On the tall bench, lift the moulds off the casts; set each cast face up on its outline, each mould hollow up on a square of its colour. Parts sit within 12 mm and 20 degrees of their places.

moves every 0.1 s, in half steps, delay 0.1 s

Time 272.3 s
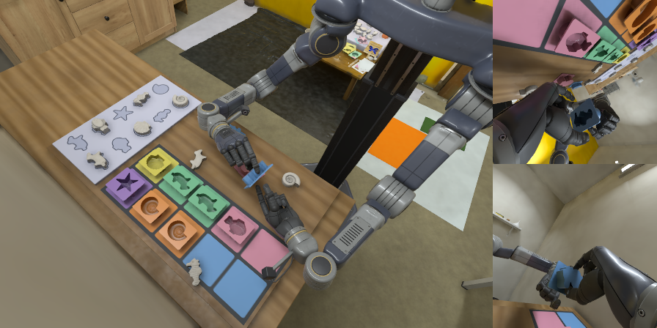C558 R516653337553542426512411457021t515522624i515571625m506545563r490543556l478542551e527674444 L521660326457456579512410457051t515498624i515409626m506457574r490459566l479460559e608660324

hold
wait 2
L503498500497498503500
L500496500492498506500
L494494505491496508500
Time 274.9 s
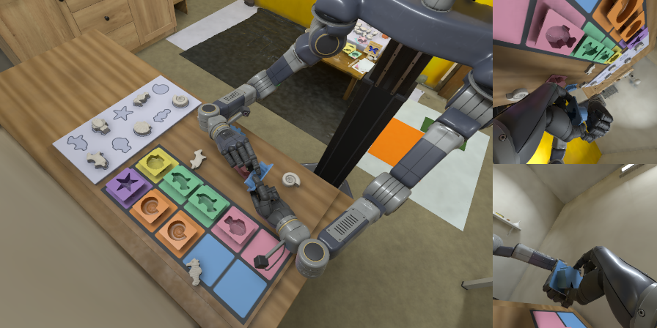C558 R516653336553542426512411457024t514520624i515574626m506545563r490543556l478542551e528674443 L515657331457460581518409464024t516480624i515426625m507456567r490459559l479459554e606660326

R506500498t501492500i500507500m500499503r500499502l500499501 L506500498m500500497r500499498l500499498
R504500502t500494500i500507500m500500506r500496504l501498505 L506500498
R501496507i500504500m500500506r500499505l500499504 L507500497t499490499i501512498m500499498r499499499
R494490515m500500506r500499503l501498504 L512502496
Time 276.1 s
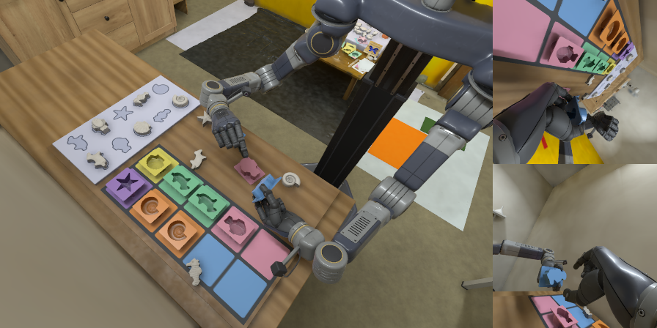C558 R508653352539553425497419442029t515516624i515577625m506543574r490540565l479539560e537676457 L520660324453475585531405489023t515479623i515427625m507455563r490457556l478458551e613665325

R482520548523528494500t500502500i500497500m500501500r500500501l501500500e537500537 L499502480465492518500
R481520549522528495500t500499500i500502500l500500501e539502525 L499504480467494516500
R481520549522528495500m500500502e544514503 L501504482466494515500
R482520548523528494500e544522485 L501502482464496516500
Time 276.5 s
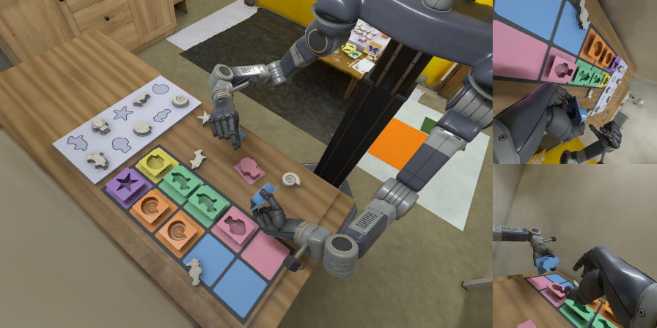C558 R502657363526564427480430432026t515519624i515575625m506544573r490540566l479539559e547678461 L519662319450492586542410515023t515479623i515427625m507455563r490457556l478458551e616667325

R481518546523528494500t500499500e538522474 L501502482464496516500
R481518546523528494500e533520468 L499502480466498515500
R481520546523528494500e528518467 L499502480466500515500
R481520546525528496500e522514467 L499502483465500518500
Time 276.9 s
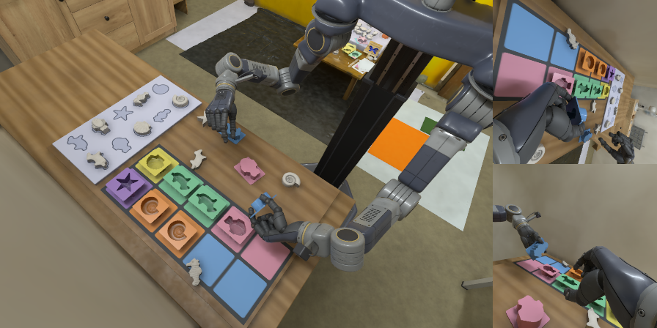C558 R497662373514575435461444427027t515518624i515576625m506543575r490540566l478539560e556682455 L518663315449509585551423539023t515479623i515427625m507455563r490457556l478458551e618668325

R482520548525528496500e515512467 L500504484464500516500
R481520546523528494500e509510470 L499502483466502515500
R481520546523528494500e504508473 L501502482466504515500
R481520546523526494500e501504476 L499502483464504516500
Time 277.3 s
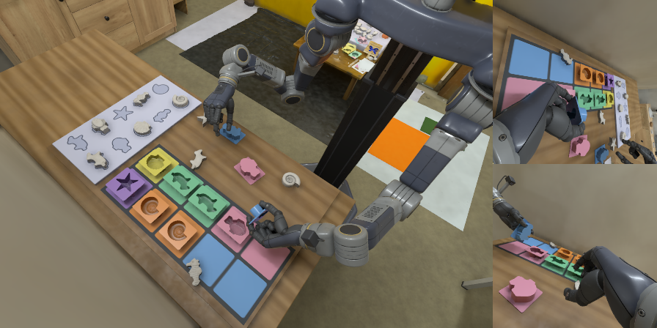C558 R492668384505585447443459429027t515518624i515576625m506543575r490540566l478539560e559685448 L517664311448525582560443556023t515479623i515427625m507455563r490457556l478458551e620669325

R481520546523528494500e498504478 L499504483464506513500
R480520545523528494500e495504481 L499504483464506513500
R480520545523528494500e492502486 L499502483464508513500
R478520546525528496500 L499502483464510513500
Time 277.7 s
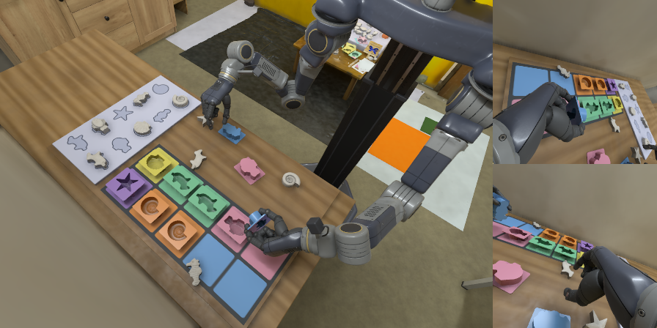C558 R487673395500592462427474437027t515518624i515576625m506543575r490540566l478539560e558686443 L517666306448541575568467565023t515479623i515427625m507455563r490457556l478458551e621670325

R478520546525528496500 L499502483464510513500
R478520546523528494500 L500504484466510512500
R478520546523528494500 L500504484466512512500e507496489
R480520542523528494500 L499504483465512510500
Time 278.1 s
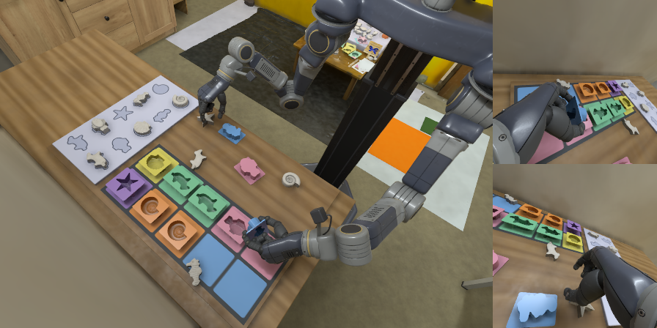C558 R481678405498598479414488451027t515518624i515576625m506543575r490540566l478539560e556685445 L516668302449555566575491565023t515479623i515427625m507455563r490457556l478458551e623670324

R483518537523528494500 L499502483466514509500
R485514530520526496500 L497502484466516509500
R489510522517522496500 L497502484466516509500
R496504514513514497500 L500504484465516508500
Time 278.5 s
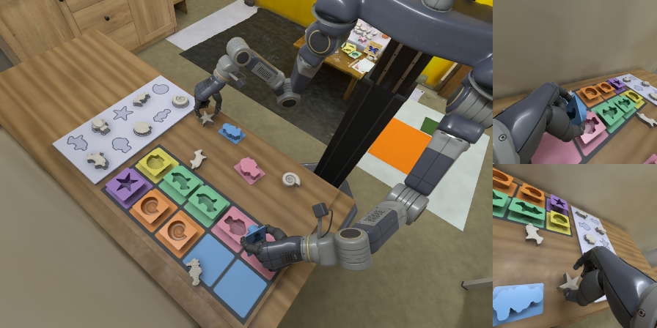C558 R477682413499600495405498468027t515518624i515576625m506543575r490540566l478539560e553684446 L515669298452568556582512556023t515479623i515427625m507455563r490457556l478458551e623668322

R499500506 L500504484467516506500
L499504483467518506500
L497504484465518505500
L499504486467518504500
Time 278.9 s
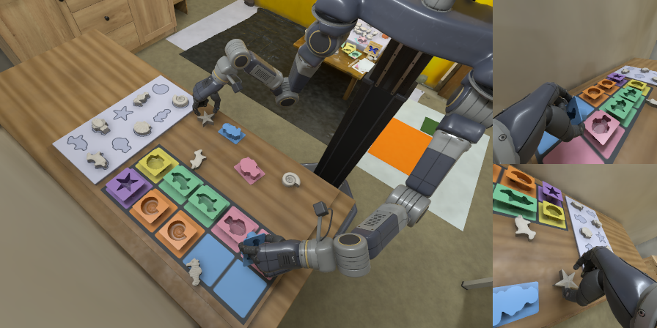C558 R477682415500600500404500472027t515518624i515576625m506543575r490540566l478539560e552684446 L515671294455578543587529539023t515479623i515427625m507455563r490457556l478458551e622666320

L499502486467520504500
L499504483468522502500
L499504483467522501500
L499504486467522501500
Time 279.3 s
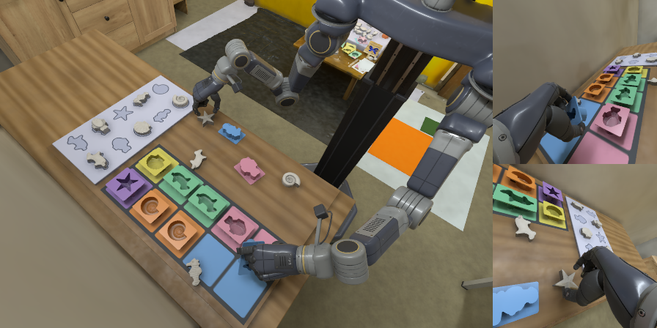C558 R477682415500600500404500472027t515518624i515576625m506543575r490540566l478539560e552684446 L514672289459586529591537517023t515479623i515427625m507455563r490457556l478458551e620662317

L499504486469522500500
L499506486468522498500
L499506486469522497500
L499504486469522497500
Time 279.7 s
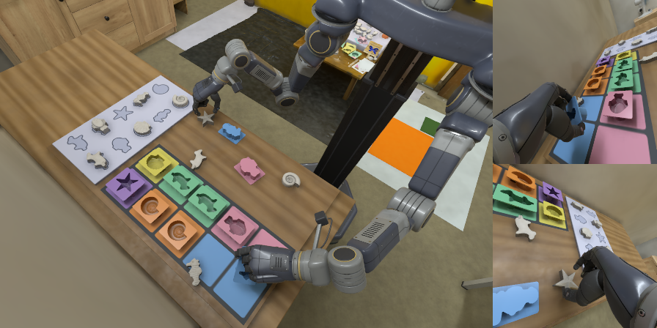C558 R477682415500600500404500472027t515518624i515576625m506543575r490540566l478539560e552684446 L513674285464592514592538492023t515479623i515427625m507455563r490457556l478458551e617657314

L499504486469522494500
L497504484469524494500
L497504484471524493500
L500506484471524493500
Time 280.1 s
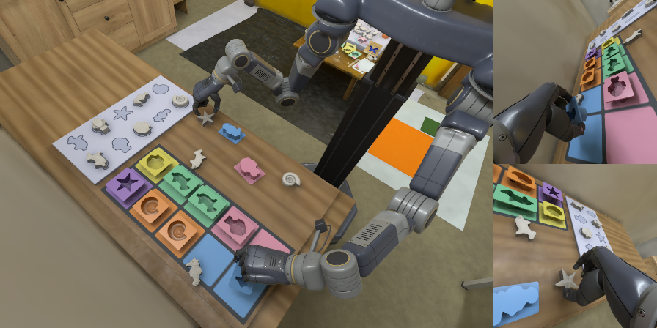C558 R477682415500600500404500472027t515518624i515576625m506543575r490540566l479539560e552684446 L512676281469595498590529468023t515479623i515427625m507455563r490457556l478458551e613650311

L499506486470524491500
L499508486471524490500
L500516487473522489500t500491499
L501526492476520489500
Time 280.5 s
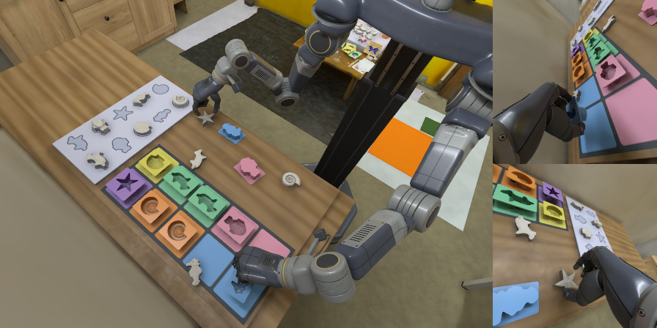C558 R477682415500600500404500472027t515518624i515576625m506543575r490540566l478539560e552684446 L512678277474595483584513447023t515479623i515427625m507455563r490457556l478458551e609643310

L501534494478518489500
L500538497485512494500
L503540500
L504538502499500498500
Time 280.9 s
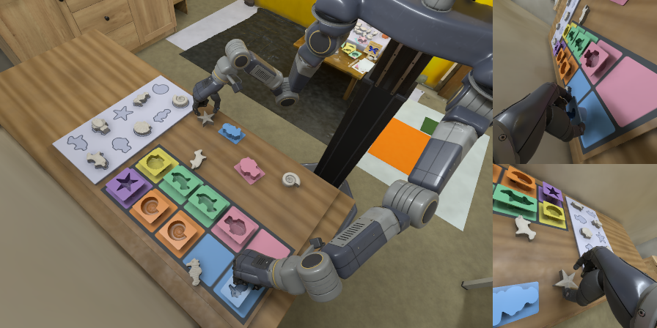C558 R477682415500600500404500472027t515518624i515576625m506543575r490540566l478539560e552684446 L511686275478594473578500437024t515480624i515427625m507455563r490457556l478458551e606642311

L503528500
L503518500
L504510502
L504506502
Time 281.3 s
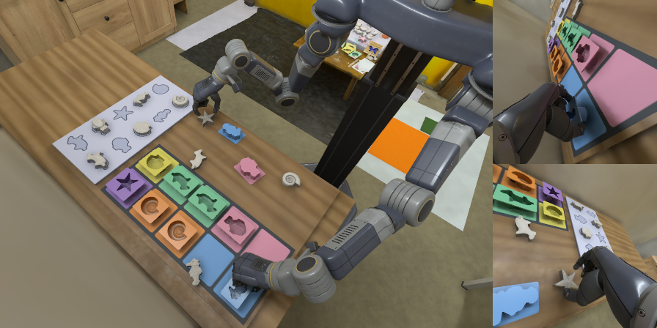C558 R477682415500600500404500472027t515518624i515576625m506543575r490540566l478539560e552684446 L511692275478594472578500437024t515480624i515427625m507455563r490457556l478458551e605643312

hold
hold
hold
hold
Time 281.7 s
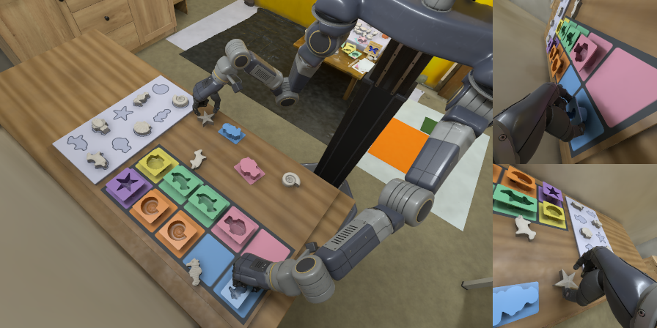C558 R477682415500600500404500472027t515518624i515576625m506543575r490540566l478539560e552684446 L512693275478594472578500437024t515480624i515427625m507455563r490457556l478458551e605643312

hold
R501498502 L506496501
hold
hold
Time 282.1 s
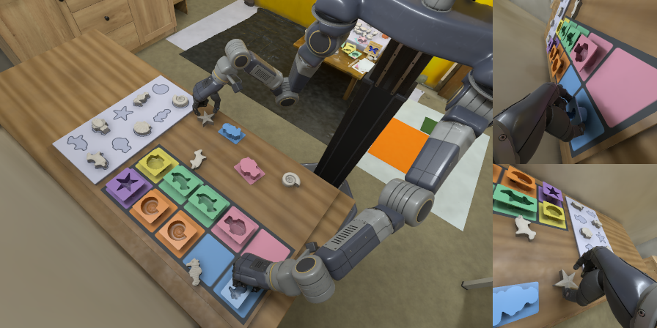C558 R476682415500600500404500472027t515518624i515576625m506543575r490540566l478539560e552684446 L512692275478594472578500437024t515480624i515427625m507455563r490457556l478458551e605643312

hold
L503502500t500495499i501506499
L503506500t501500500i500501500
Lt500501500i500498500
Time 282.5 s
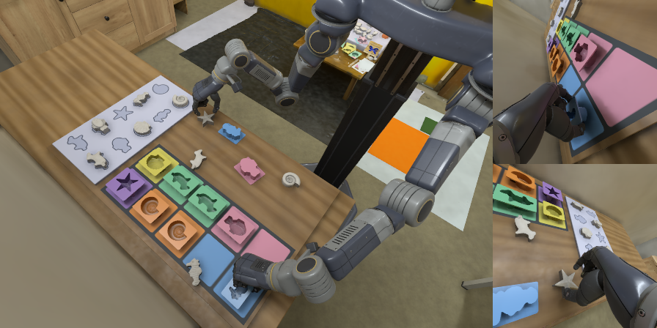C558 R476682415500600500404500472027t515518624i515576625m506543575r490540566l478539560e552684446 L512693275478594472578500437025t515480624i516427625m507455563r490457556l478458551e605643312

Lt500502500i500497500
L504498502t500503500i500497500
Lt500508500i500493500m500501503r500501502l500501501
Lt500515501i500486501m500501506r501503503l501503503
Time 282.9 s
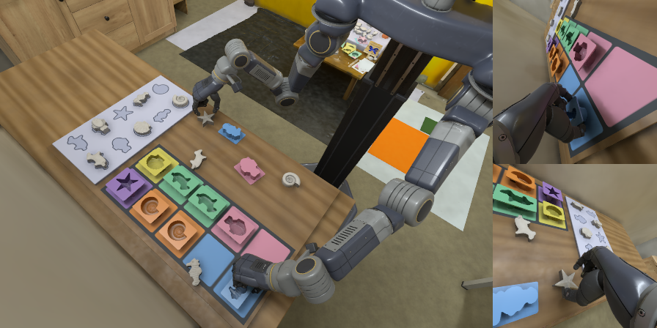C558 R476682415500600500404500472027t515518624i515576625m506543575r490540566l478539560e552684446 L512693275478594472578500437030t515484624i515423625m507456563r490457556l478458551e605643313

Lm500500506r500502506l500501504
Li500493500m500500506r500501504l501501503
Lm500500505l501501505
R503500500 Lm500500504r500500502
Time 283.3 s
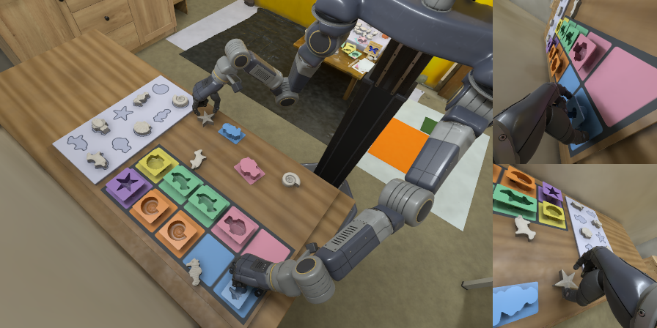C558 R476682415500600500404500472027t515518624i515576625m506543575r490540566l478539560e552684446 L512693275478594472578500437050t515498625i515409625m507456571r490460561l478460555e605643313

R501510502 Lr500500502l500500504
R501522502 Lr500500502l500500502
R501534502 Lm500500501r500500502
R501540502501502502500 Lr500500502
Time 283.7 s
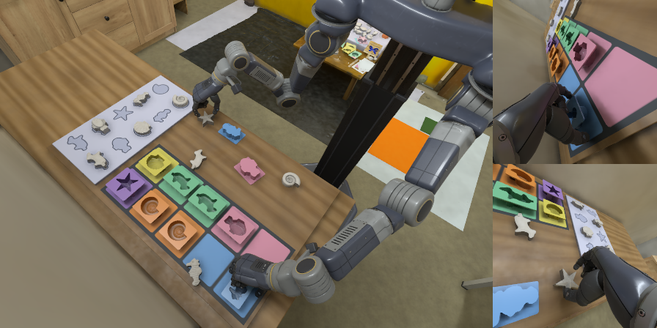C558 R476686415500600500404500472027t515518624i515576625m506543575r490540566l478539560e556685444 L512693275478594472578500437051t515498625i515409625m506456574r490460564l478461559e605643313

R503534500 Lr500500502
R503522500t500504500i500496500
R503510500t500512500i500488500
R501504502
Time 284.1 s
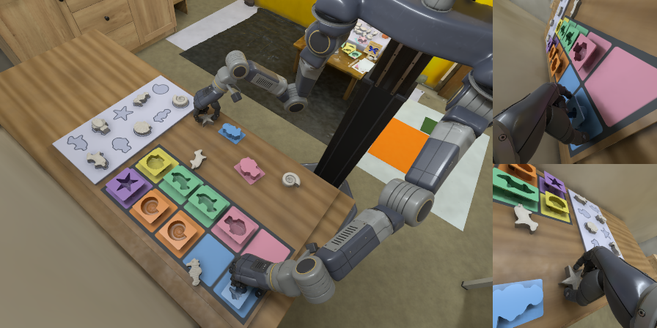C558 R476692415500600500404500473024t515520624i515574625m506543575r490540566l478539560e561687440 L512693275478594472578500437051t515498625i515409625m506456574r490460566l478461559e605643313

Rt500511500i501489500
Rt500501499i500497499m500500499r500500499
Rt500504498i501494498m500500497r500500497l501500497
hold
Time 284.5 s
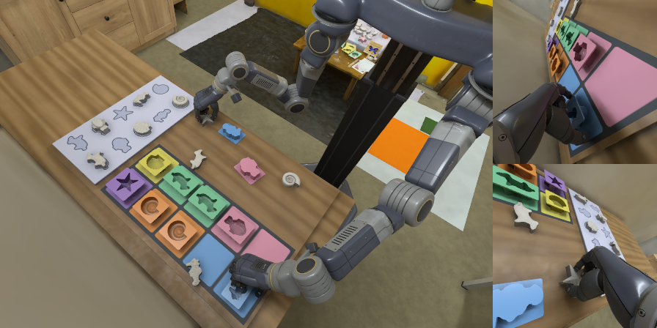C558 R476693415500600500404500473014t515526625i515567626m507543574r490540566l479539559e561687440 L512693275478594472578500437051t515498625i515409625m506456574r490460566l478461559e605643313

Rt501509498i501492498m500500497r500500497
R503498500i501493499m500500497r500500497l500500498
R503496500m500500497l500500498 L504496502
R503490500m500500497r500500497l500500498 L504490502
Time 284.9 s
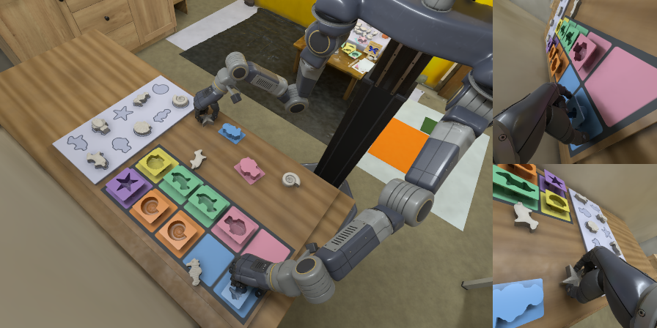C558 R476693415500600500404500473013t515527624i515567625m507543570r490540562l479539556e561687440 L512693275478594472578500437051t515498625i515409625m506456574r490460566l478461559e605643313

R503480500m500500497r500500497l500501498 L504482502
R503464500 L503466500
R501452502t500507499m500500497r499501498l500501498 L503454503
R487450503500502500500e440480541 L504452517500502503500
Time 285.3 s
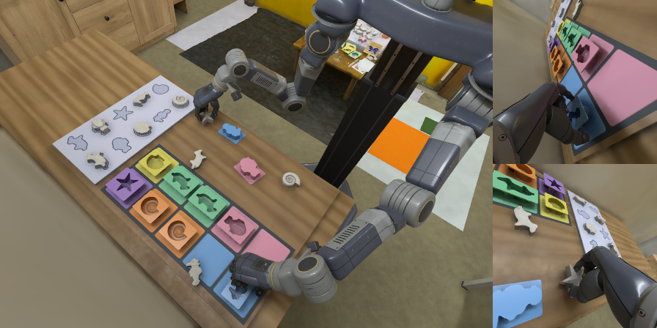C558 R476687415500600500404500473013t515527624i515567626m507543567r490540559l479540553e556685444 L512688275478594472578500437051t515498625i515409625m506456574r490460566l478461559e606642311

R471454503500504500500 L505458537500504503500t500504500i500495500e519514492
R451464503499508498500i501492498m500501499r500502499l500501499 L507470559498504501500t500508500i500491500
R434474502499510498500 L507482579497506503500
R417484503500510500500 L509492593497506503500
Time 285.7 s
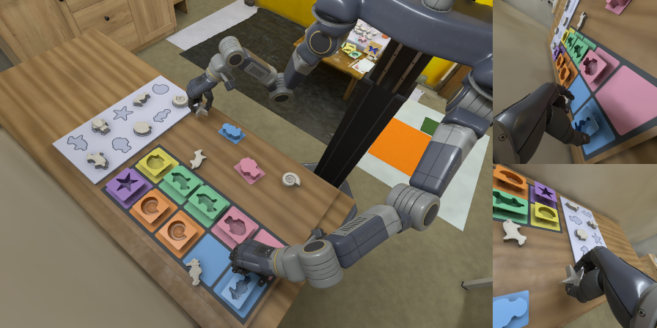C558 R468679415500600500403500477014t515527624i515567626m507544564r490542557l478541552e540679451 L512680285476593472576500435060t515504625i515402625m506456574r490460566l478461559e611649311

R407490503500512503500 L509498606498506504500
R404494503500512503500 L509500613498508504500
R403494504500510503500 L509500613497508503500
R403494504500510503500e438452499 L508500612497506503500
